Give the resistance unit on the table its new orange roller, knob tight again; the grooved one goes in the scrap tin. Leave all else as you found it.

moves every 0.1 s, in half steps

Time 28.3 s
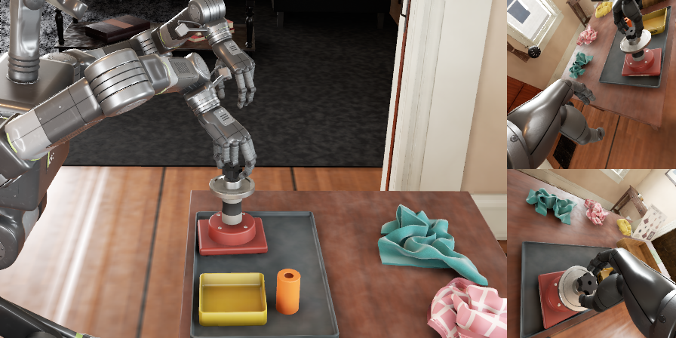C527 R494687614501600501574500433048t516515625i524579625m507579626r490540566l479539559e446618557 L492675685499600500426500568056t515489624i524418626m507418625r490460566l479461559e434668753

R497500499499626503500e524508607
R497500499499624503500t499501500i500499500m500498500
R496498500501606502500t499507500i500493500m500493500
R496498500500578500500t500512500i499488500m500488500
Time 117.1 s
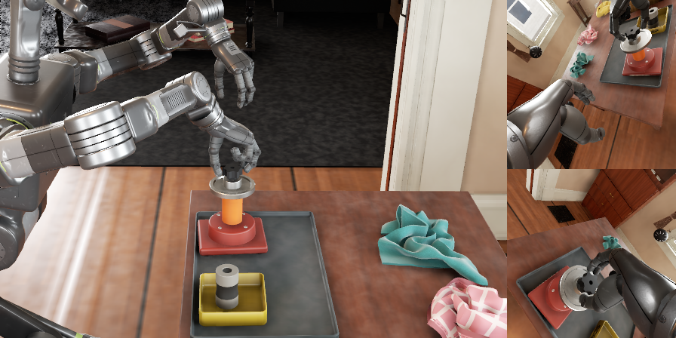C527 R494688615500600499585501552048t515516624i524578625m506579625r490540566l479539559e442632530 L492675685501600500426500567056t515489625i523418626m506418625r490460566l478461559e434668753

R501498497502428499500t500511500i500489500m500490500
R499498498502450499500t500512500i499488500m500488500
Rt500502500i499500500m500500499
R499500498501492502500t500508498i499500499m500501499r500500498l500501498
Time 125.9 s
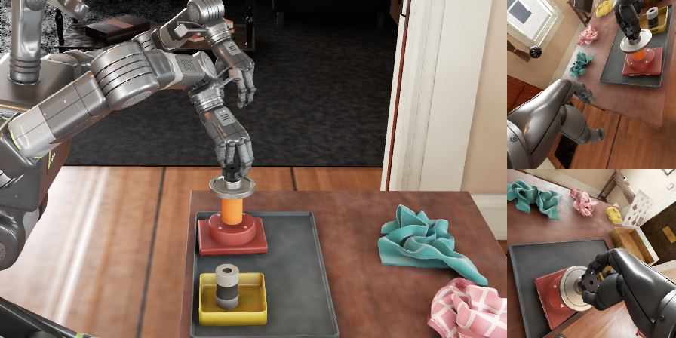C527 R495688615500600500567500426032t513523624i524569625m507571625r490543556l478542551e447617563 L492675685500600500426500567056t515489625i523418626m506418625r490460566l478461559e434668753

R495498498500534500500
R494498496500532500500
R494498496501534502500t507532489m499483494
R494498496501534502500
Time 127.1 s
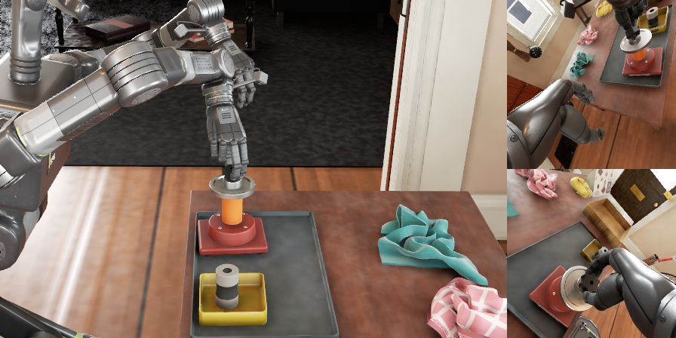C527 R495688615501600499529499404032t511524624i524569625m508572625r490543556l478542551e450620573 L492675685500600500426500567056t515489625i523418626m506418625r490460566l478461559e434668753

R492498497501512502500t513532488m497482493
R497498497500500500500
hold
Rt515532488
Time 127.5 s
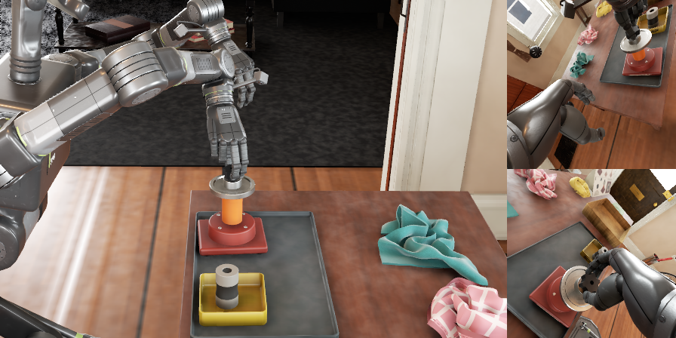C527 R495688615501600499529499404032t510524624i524569625m506572625r490543556l478542551e450620573 L492675685500600500426500567056t515489625i523418626m506418625r490460566l478461559e434668753

hold
hold
R497498499500500500500t515533488m499482494
hold
R499498498
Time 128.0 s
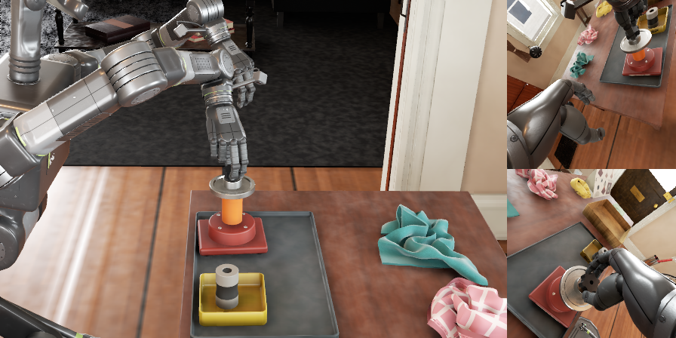C527 R495688615501600499530498405032t512524624i525569625m505572625r490543556l478542551e450620573 L492675685501600500426500567056t515489625i523418626m506418625r490460566l478461559e434668753

hold
Rt513530490i497487496m500484494
R498498496502504499500t507514497i498494499m500493498
R497498497502506499500t500499500i500501500m500500501
Rm500501500
Rt501499500i500502500m500502500
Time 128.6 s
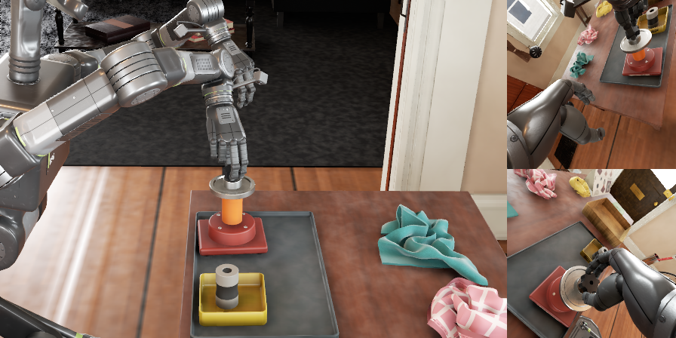C527 R495688615501600499529499404035t511521624i525570625m505573626r490543556l478542551e450620573 L492675685500600500426500567056t515489625i523418626m506418625r490460566l478461559e434668753

Rt501499500i500502500
Rt501497500i500504500m500504500
R499494498t502489500i499511500m500509500r500498504l500499501
R499492498t502486500i499515500m500514500r500499504l501498505
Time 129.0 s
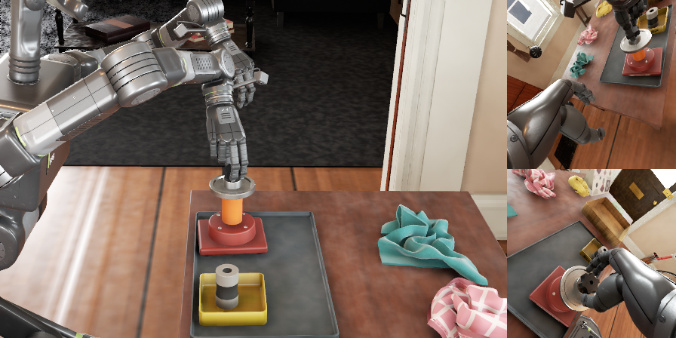C527 R495688615501600499528499404049t513515624i524578625m505580626r490542558l478541552e450620573 L492675685500600500426500567056t515489625i523418626m506418625r490460566l478461559e434668753

R497478499500498500500t502486500i499514500m501513500r500498507l500499504
R497464497m501507500l500499503
R494444492500496500500t501496500r499500503l500500502
R488432481500494500500r500500502
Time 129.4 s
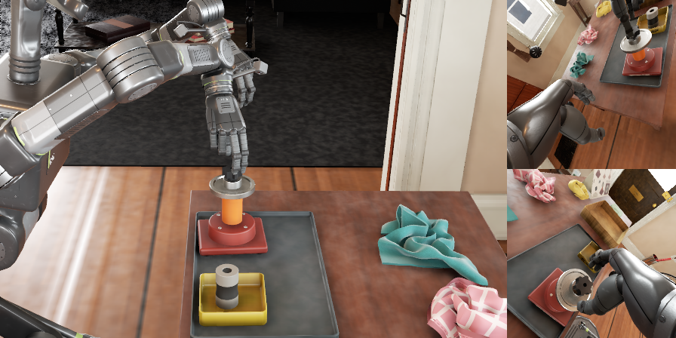C527 R494681614501600499530499405070t514504624i524589625m506590626r490541563l478540556e448618572 L492675685500600500426500567056t515489625i523418626m506418625r490460566l478461559e434668753

R474432463500486500500r500500502l501500502
R460442441500478500500
R449454426502470499500r500500502l500500502e438452411
R445458417503466501500e424452404
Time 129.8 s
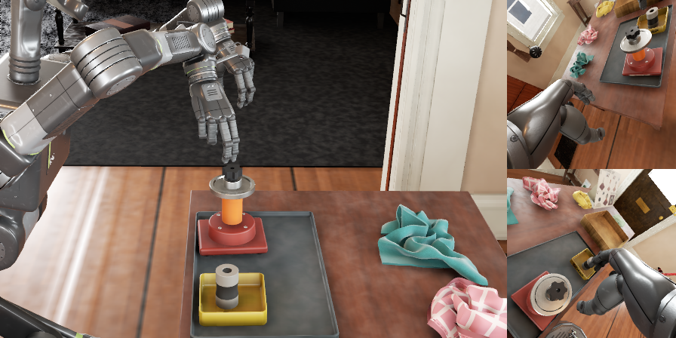C527 R487670603501600500544500410071t515504624i524589625m506590626r490541566l478540558e440610560 L492675685500600500426500567056t515489625i523418626m506418625r490460566l478461559e434668753

R440458415501464502500l500500501
R443458416501464502500
R450464428500470500500
R461472443500476500500
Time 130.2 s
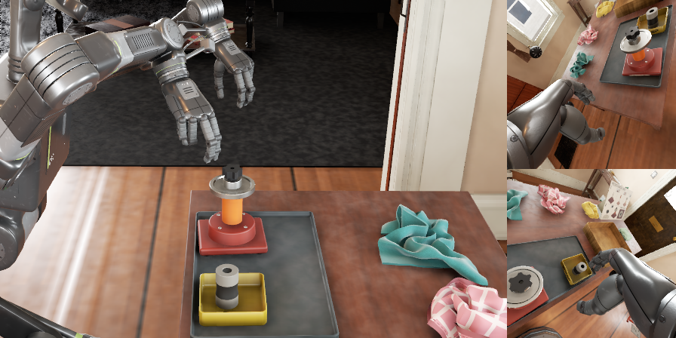C527 R477663588501600501563500422071t515504624i524589625m506590626r490541566l478540559e426607539 L492675685501600500426500567056t515489625i523418626m506418625r490460566l478461559e434668753

R474482465498486501500e478514453
hold
hold
hold
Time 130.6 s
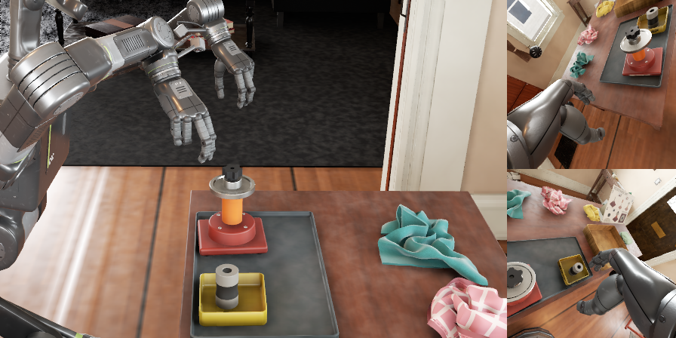C527 R475662585500600500566500425071t515504624i524589625m506590626r490541566l478540559e423608533 L492675685500600500426500567056t515489625i523418626m506418625r490460566l478461559e434668753

hold
R497498497
hold
hold
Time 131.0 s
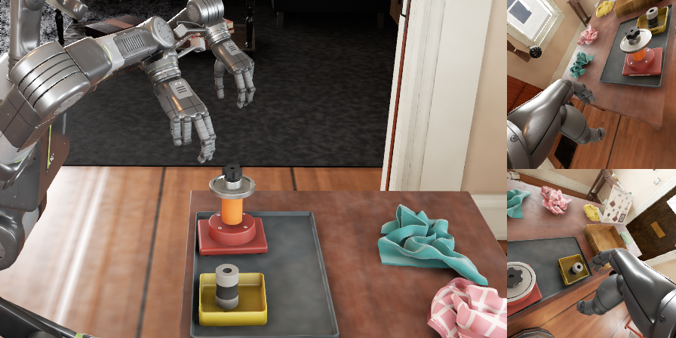C527 R475662585500600500566500425071t515504624i524589625m506590626r490541566l478540559e423608533 L492675685500600500426500567056t515489625i523418626m506418625r490460566l478461559e434668753

hold
hold
hold
hold
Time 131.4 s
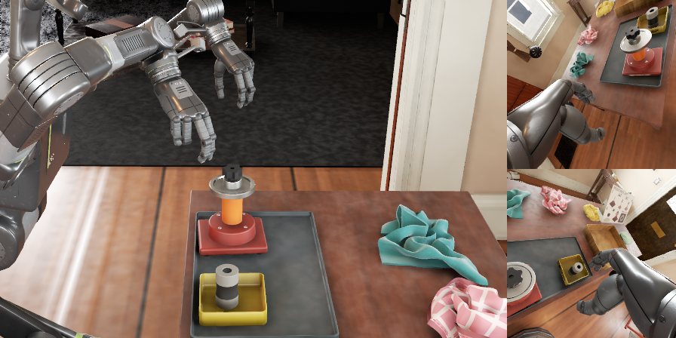C527 R475662585500600500566500425071t515504624i524589625m506590626r490541566l478540559e423608533 L492675685500600500426500567056t515489625i523418626m506418625r490460566l478461559e434668753

done
